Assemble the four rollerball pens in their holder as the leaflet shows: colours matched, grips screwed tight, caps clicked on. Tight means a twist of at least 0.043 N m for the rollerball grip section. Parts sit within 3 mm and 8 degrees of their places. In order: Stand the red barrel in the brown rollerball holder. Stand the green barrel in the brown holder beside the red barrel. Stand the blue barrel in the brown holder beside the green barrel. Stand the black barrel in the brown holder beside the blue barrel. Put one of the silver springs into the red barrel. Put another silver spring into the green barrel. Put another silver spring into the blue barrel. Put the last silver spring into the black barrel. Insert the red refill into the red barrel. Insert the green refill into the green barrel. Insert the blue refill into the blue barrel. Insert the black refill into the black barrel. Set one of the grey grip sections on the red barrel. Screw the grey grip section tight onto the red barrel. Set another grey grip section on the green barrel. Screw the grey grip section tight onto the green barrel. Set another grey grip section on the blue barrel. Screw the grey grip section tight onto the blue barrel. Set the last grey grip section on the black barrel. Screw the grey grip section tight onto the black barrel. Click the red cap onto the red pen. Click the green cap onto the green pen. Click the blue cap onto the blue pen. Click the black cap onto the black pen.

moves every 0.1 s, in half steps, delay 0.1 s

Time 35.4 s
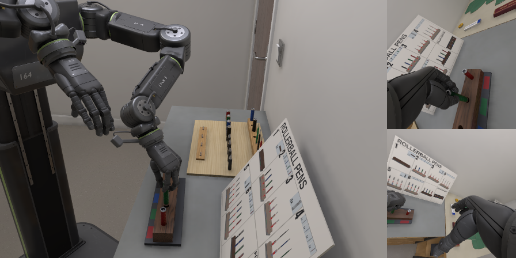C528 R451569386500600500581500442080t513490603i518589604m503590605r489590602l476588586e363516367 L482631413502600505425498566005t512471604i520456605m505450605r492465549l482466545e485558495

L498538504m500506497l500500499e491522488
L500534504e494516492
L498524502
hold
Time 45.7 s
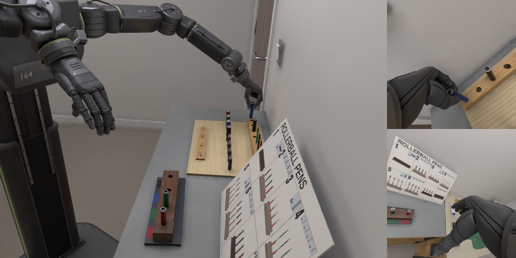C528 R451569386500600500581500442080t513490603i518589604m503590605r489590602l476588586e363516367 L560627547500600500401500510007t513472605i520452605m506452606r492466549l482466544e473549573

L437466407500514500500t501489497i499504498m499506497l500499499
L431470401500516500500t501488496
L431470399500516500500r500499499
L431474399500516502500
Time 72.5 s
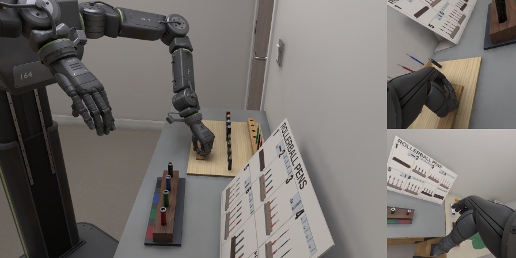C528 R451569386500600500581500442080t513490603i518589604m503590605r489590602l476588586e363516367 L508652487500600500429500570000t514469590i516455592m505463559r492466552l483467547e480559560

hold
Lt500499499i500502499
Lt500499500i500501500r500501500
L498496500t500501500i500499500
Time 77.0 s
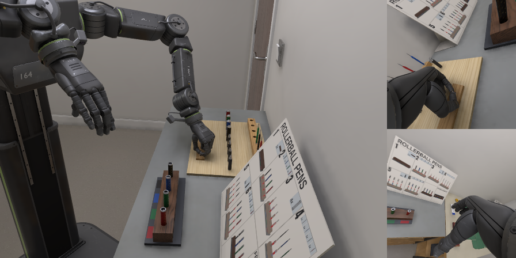C528 R451569386500600500581500442080t513490603i518589604m503590605r489590602l476588586e363516367 L508652487500600500429500570000t514470590i516455591m505464556r492467551l483467545e480559560

L496480500
L493466488m500499499l500499499
L488456471
L483452443
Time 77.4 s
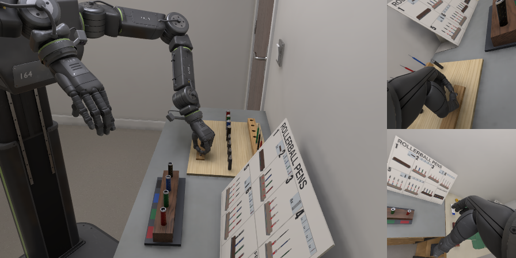C528 R451569386500600500581500442080t513490603i518589604m503590605r489590602l476588586e363516367 L508648486500600500429500570000t514470590i516455591m505463555r491466549l482466544e480557560

L476456417500498500500
L471462397e534500428
L468464388e537498412
L466464386500498498500
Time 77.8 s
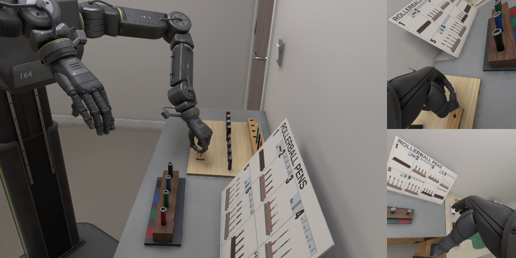C528 R451569386500600500581500442080t513490603i518589604m503590605r489590602l476588586e363516367 L504641472500600500428500569000t514470590i516455591m506463554r491466549l482466544e485556550

L466462386
L464464386500498500500
L466464386500498500500e518496393
L466464386e512494389
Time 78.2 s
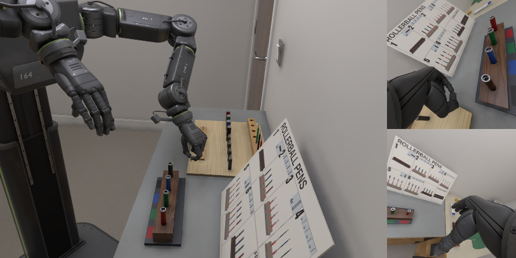C528 R451569386500600500581500442080t513490603i518589604m503590605r489590602l476588586e363516367 L498635451500600500427500569000t514470590i516455591m506463554r491466549l482466544e490556533

L466464386e506490392
L466470386500498500500
L466474386
L466476384
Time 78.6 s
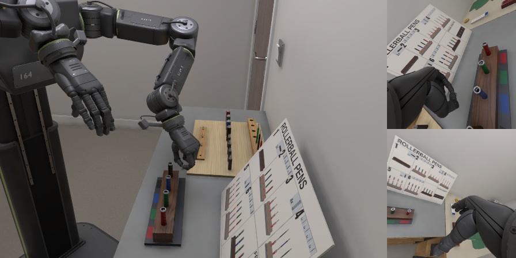C528 R451569386500600500581500442080t513490603i518589604m503590605r489590602l476588586e363516367 L493629431500600500426499568000t514470590i516455591m506463554r491466549l482466544e490555513

L466478384498498498500e474502385
L468480390
L471482399
L474490415
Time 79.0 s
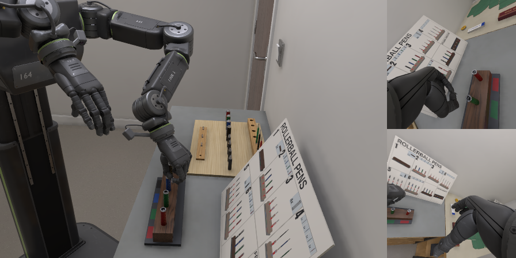C528 R451569386500600500581500442080t513490603i518589604m503590605r489590602l476588586e363516367 L487626410500600500426500567000t514470590i516455591m506463554r491466549l482466544e485556494

L481504435
L486514457498498500500
L493518478
L498514494
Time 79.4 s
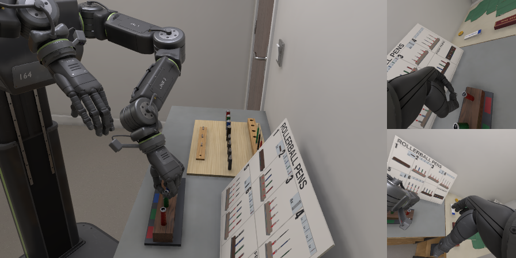C528 R451569386500600500581500442080t513490603i518589604m503590605r489590602l476588586e363516367 L483626399500600500425499566000t514470590i516455591m506463554r491466549l482466544e480559485

L500510502
L500506504
hold
hold
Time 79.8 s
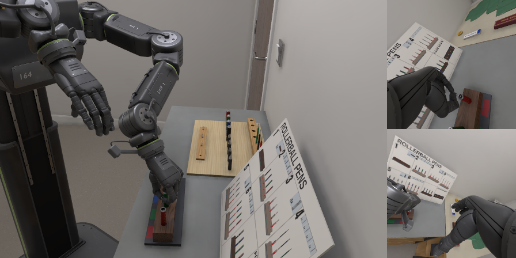C528 R451569386500600500581500442080t513490603i518589604m503590605r489590602l476588586e363516367 L483628398500600500425500566000t514470590i516455591m506463554r491466549l482466544e480560485

hold
hold
hold
L500498506
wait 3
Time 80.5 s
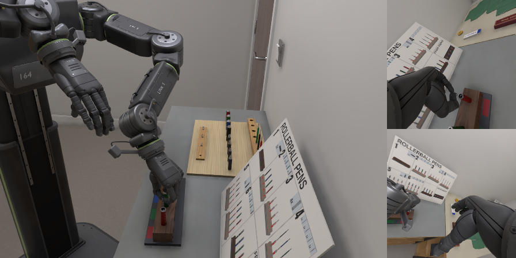C528 R451569386500600500581500442080t513490603i518589604m503590605r489590602l476588586e363516367 L483628398500600500425500566000t514470590i516455591m506463554r491466549l482466544e480560485

L500508502496500498500e498502498
L500516502492500498500
L500522504492500498500
L500520504494500500500
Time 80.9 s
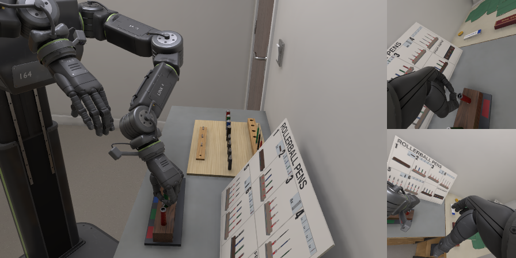C528 R451569386500600500581500442080t513490603i518589604m503590605r489590602l476588586e363516367 L484631398500600497425503566000t514470590i516455591m506463554r491466549l482466544e480561486

L500518504
L500516502
L500510502498500500500
hold
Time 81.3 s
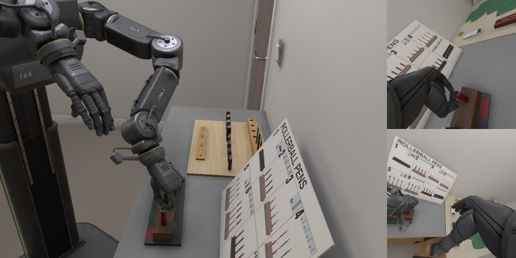C528 R451569386500600500581500442080t513490603i518589604m503590605r489590602l476588586e363516367 L484634398500600495425503566000t514470590i516455591m506463554r491466549l482466544e479563486

hold
hold
Lt500498499i500502499
L498496502t500499500i500501500
Lt500501500i500499500
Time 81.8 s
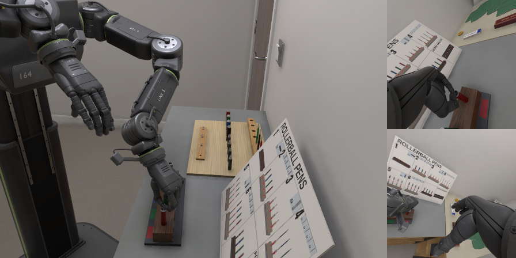C528 R451569386500600500581500442080t513490603i518589604m503590605r489590602l476588586e363516367 L484634398500600495425504566000t514470590i516455591m506463554r491466549l482466544e479563486

L498492502t500502500i500498500
L498482504t500503500i500497500
L500470508t500503500
L505462522t500505500i499493500m500501503r500500502l500500501
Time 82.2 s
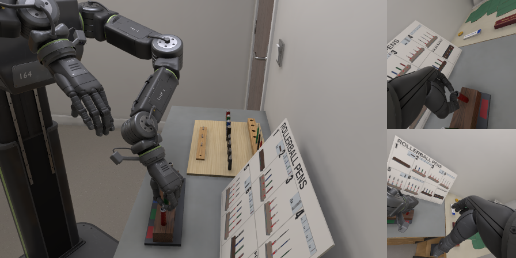C528 R451569386500600500581500442080t513490603i518589604m503590605r489590602l476588586e363516367 L484632398500600495425504566002t514472590i516453592m506463554r491466549l482466544e480562487

L510464542t500502500m500500505r500501503l500501503
L516480569502502500500m500500505r500500505e531476558
L521496595m500500505l500500501e534484576
L526508615l500500501e535486596
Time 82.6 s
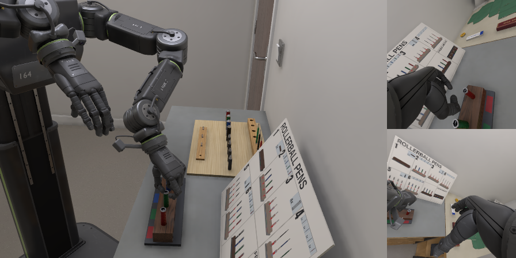C528 R451569386500600500581500442080t513490603i518589604m503590605r489590602l476588586e363516367 L486627406501600495425504566007t514475590i515446592m506463559r492466553l482467547e485558496

L529512625502502502500r500500502l500500501e530494607
L529514627e524490615
L529514629504502502500m500500501l500500501
L527516629504502500500l501500501
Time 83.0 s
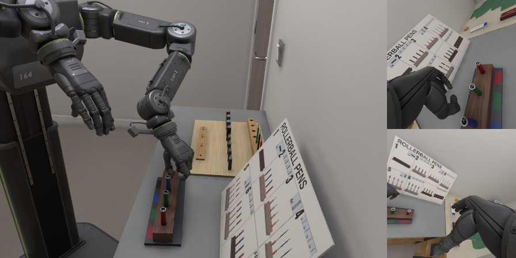C528 R451569386500600500581500442080t513490603i518589604m503590605r489590602l476588586e363516367 L491629427500600495426503567007t514475590i515446592m506463562r492466555l482467548e490556516

L529516629504502500500l501500501
L527516629l501500501e492490613
L529514627l500500501
L529516627502502502500l500500501
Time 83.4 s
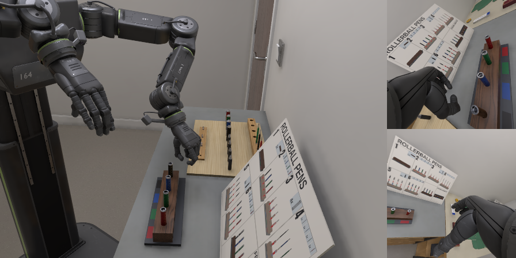C528 R451569386500600500581500442080t513490603i518589604m503590605r489590602l476588586e363516367 L496632450501600497427503568007t514475590i515446592m506463562r492466555l482467549e489555537

L529516627504502502500
L529516627
L527516625502502500500
L527516625502502500500e453484593
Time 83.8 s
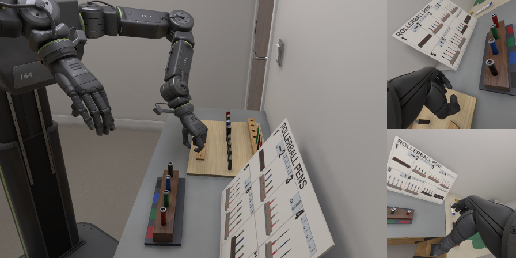C528 R451569386500600500581500442080t513490603i518589604m503590605r489590602l476588586e363516367 L502635472500600498427501569007t514475590i515446592m506463562r492466555l482467550e482554557

L527514625
L526514617502502500500
L524516607
L518522585
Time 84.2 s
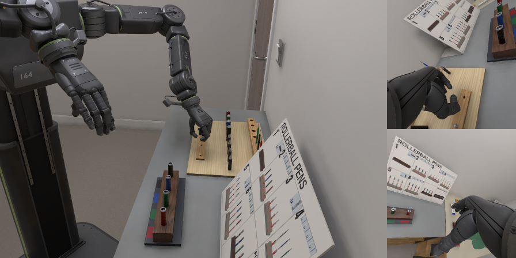C528 R451569386500600500581500442080t513490603i518589604m503590605r489590602l476588586e363516367 L507638493500600499428501570007t514475590i515446592m506463562r492466555l482467550e473551572

L513528561502500500500
L506530536
L501524516
L498514504
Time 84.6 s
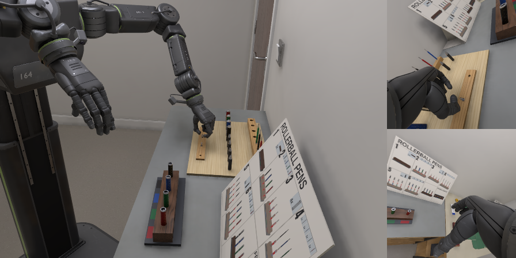C528 R451569386500600500581500442080t513490603i518589604m503590605r489590602l476588586e363516367 L510643504500600499429500570007t514475590i515446592m506463562r492466555l482467550e471552575

L498506500
hold
hold
hold
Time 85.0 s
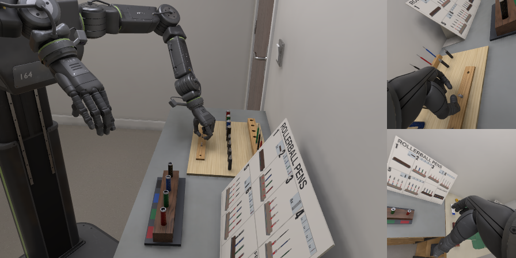C528 R451569386500600500581500442080t513490603i518589604m503590605r489590602l476588586e363516367 L510644504500600500429500570007t514475590i515446592m506463562r492466555l482467550e471552574

hold
L498500498
L498500496
hold
L496498498
hold
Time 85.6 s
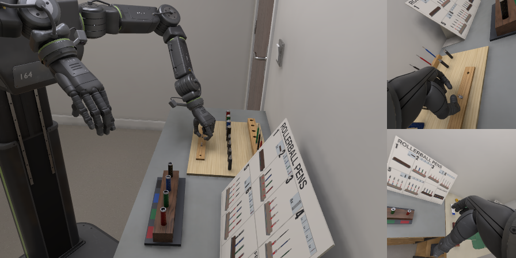C528 R451569386500600500581500442080t513490603i518589604m503590605r489590602l476588586e363516367 L510644503500600500429500570007t514475590i515446592m506463562r492466555l482467550e471552574

hold
L498498500
L498504500
L498512500
L498524502
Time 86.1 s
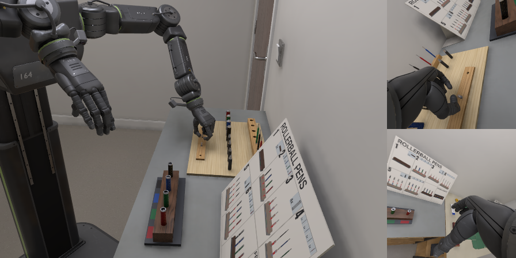C528 R451569386500600500581500442080t513490603i518589604m503590605r489590602l476588586e363516367 L510645503500600500429500570007t514475590i515446592m506463562r492466555l482467550e472553573

L498532502
L498532502
L498524500
L498514500
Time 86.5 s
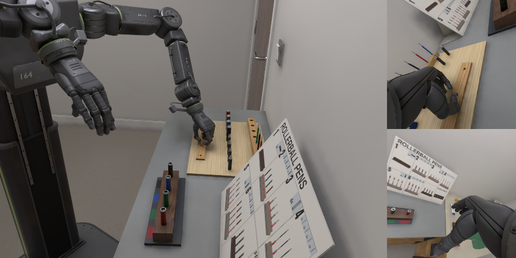C528 R451569386500600500581500442080t513490603i518589604m503590605r489590602l476588586e363516367 L510651504500600500429500570007t514475590i515446592m506463562r492466555l482467550e473555571

hold
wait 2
Lt500498501i500503500
Lt501496501i501505500
Li501505500
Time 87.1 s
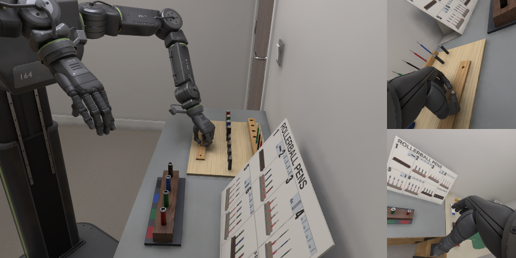C528 R451569386500600500581500442080t513490603i518589604m503590605r489590602l476588586e363516367 L510651504500600500429500570006t514474590i515447592m506463562r492466555l482467550e474556571

Lt500497500i500505500
Lt500498500i500505500
Lt500498500i501505500
L498500500t500497499i501505499
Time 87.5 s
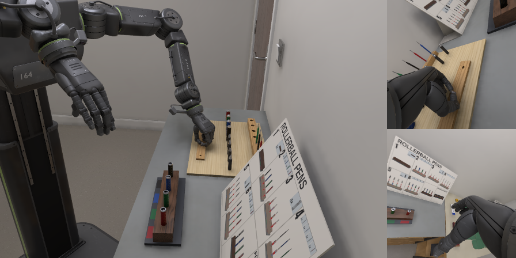C528 R451569386500600500581500442080t513490603i518589604m503590605r489590602l476588586e363516367 L510651504500600500429500570000t515470591i515453592m506463562r492466555l482467550e474556571

Lt500499499i500502499
Lt500497497i500503497m500500498r500500498l500500499
Lm500500497l500500498
Lt501495498i501504498r500500497l501500498
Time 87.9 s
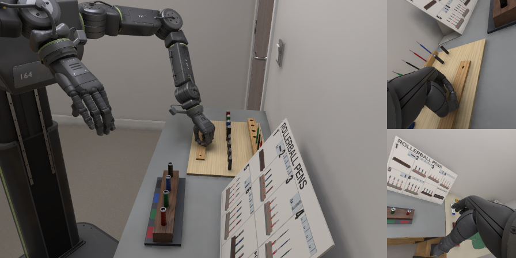C528 R451569386500600500581500442080t513490603i518589604m503590605r489590602l476588586e363516367 L510652504500600500429500570000t514470590i516455591m506463562r492466555l482467549e474556571

Lm500500497l501500498
Lm500500497r500500498l501500498
Lr500500498
hold
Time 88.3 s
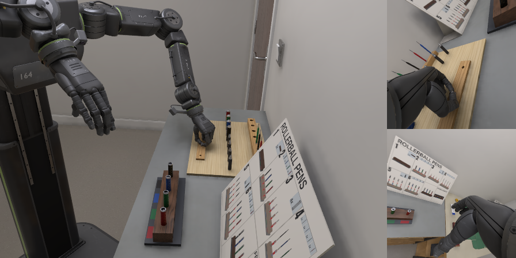C528 R451569386500600500581500442080t513490603i518589604m503590605r489590602l476588586e363516367 L510652504500600500429500570000t515469590i516455592m506463558r492466552l483467547e474556571

Lm500500497r500500498l500500498
L498496500
L496486498
L496472494
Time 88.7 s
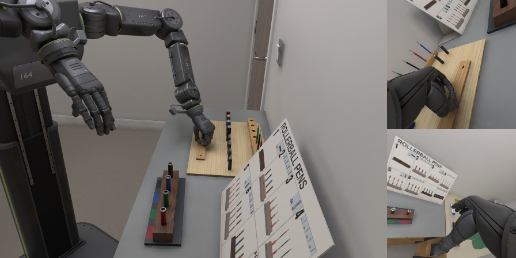C528 R451569386500600500581500442080t513490603i518589604m503590605r489590602l476588586e363516367 L510651504500600500429500570000t515469590i516455592m506463555r492467550l482467545e473555571

L491460478
L486454459m500499500r500499499l500499499
L478456431
L473460407502498500500
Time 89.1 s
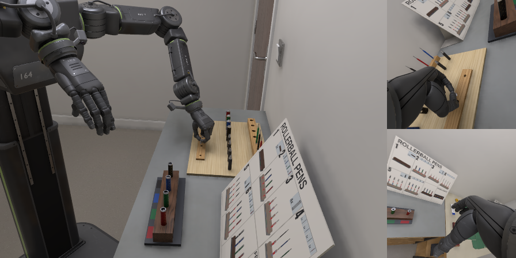C528 R451568386500600500581500442080t513490603i518589604m503590605r489590602l476588586e363516367 L508644497500600500428500570000t515469590i516455592m506463554r492466549l482466544e474554571

L468464392
L466464386r500499499
L464464386500498500500
L464464386e543506412
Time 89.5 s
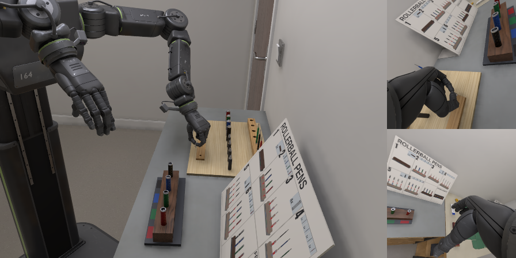C528 R451569386500600500581500442080t513490603i518589604m503590605r489590602l476588586e363516367 L502638478500600501428499569000t515469590i516455592m506462554r492465548l482466544e481555559

L464464386e541504404
L464464386498498500500e537502398
L466466386e531502396
L466468386e524502391
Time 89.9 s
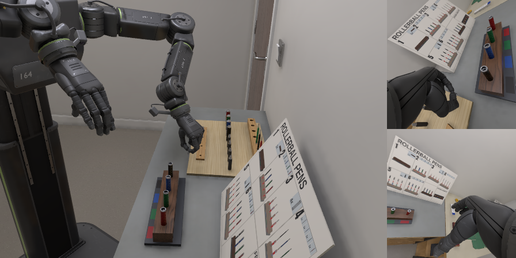C528 R451569386500600500581500442080t513490603i518589604m503590605r489590602l476588586e363516367 L496632457500600500427500568000t515469590i516455592m506462554r492465548l482466544e488556542

L466472386500498500500e518504385
L464476384e512502385
L464478384500498498500e504502382
L466478386e496500384
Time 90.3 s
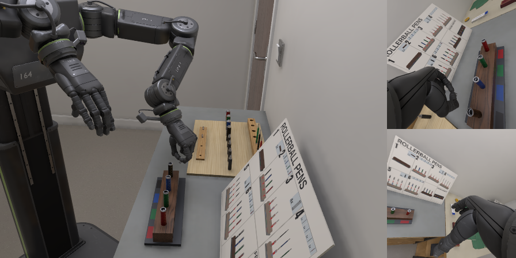C528 R451569386500600500581500442080t513490603i518589604m503590605r489590602l476588586e363516367 L490627434500600501426499567000t515469590i516455592m506462554r492465548l482466544e490556522

L466480394
L471484405498498500500
L476496425
L481510445
